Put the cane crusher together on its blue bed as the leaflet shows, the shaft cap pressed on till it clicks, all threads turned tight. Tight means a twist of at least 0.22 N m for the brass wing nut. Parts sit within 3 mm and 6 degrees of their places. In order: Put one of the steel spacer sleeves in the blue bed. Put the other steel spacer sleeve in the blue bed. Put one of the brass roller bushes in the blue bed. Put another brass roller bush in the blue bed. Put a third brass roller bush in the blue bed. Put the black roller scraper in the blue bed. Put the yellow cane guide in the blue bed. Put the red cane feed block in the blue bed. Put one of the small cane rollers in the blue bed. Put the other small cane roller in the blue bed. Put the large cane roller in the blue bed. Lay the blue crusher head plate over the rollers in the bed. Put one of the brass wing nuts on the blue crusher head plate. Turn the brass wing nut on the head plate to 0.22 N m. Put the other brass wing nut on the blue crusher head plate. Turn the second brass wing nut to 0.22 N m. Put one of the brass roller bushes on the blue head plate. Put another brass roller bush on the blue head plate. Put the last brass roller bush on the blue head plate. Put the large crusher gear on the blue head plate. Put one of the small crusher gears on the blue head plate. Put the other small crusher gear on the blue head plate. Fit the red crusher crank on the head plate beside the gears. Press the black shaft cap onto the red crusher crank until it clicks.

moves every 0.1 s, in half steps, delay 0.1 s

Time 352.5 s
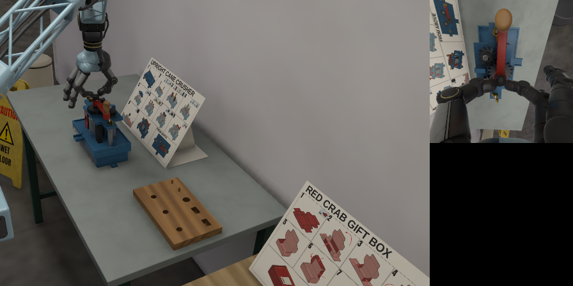C532 R409691617500600500416500446013t500479658i530594676m500516661r470594676e429564518

hold
R499500497
hold
R500504500
R500508500
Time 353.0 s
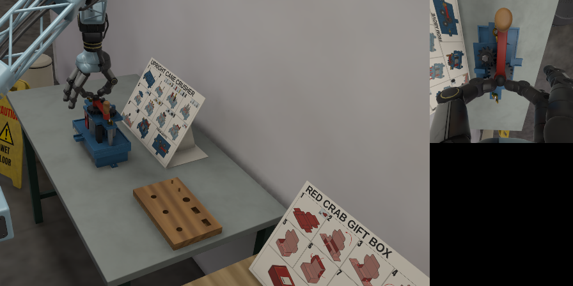C532 R409691616500600500416500446013t500479658i530594676m500516661r470594676e429564518

R501512498
R499512497
R501512498
hold
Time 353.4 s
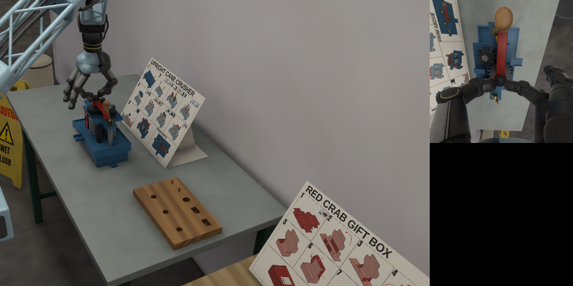C532 R409692617500600501416501446014t500478658i530594676m500515660r470594676e429564518

R501512498
hold
hold
R500498500
R501496498
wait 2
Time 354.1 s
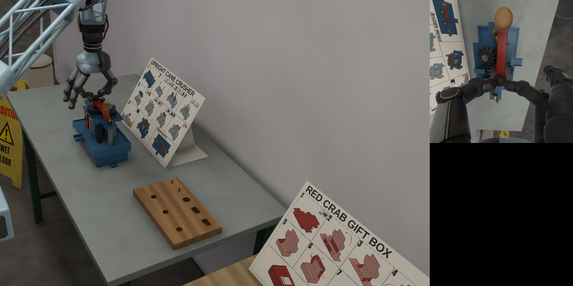C532 R409692617500600500416500446014t500478659i530594676m500515660r470594676e429564518

hold
R500496500t500506497m500492496
Rt500499500m500499500
Rm500501500
hold
Rt500498500m500502500
R501496498i500502499m500503500r500502499
Rt500494499i500506497m500506500r500506498
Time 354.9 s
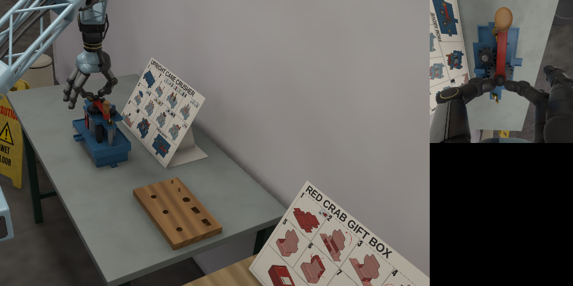C532 R409691617500600500416500446016t500477659i530594676m500516660r470594676e429564518

R498494499t500493499i500517491m500509500r500518491
R500482500t500491499i500520488m500511500r500518490
R500468500t500490501i500519488m500512500r500516490
R501454498t500489504i500514490m500512502r500514489
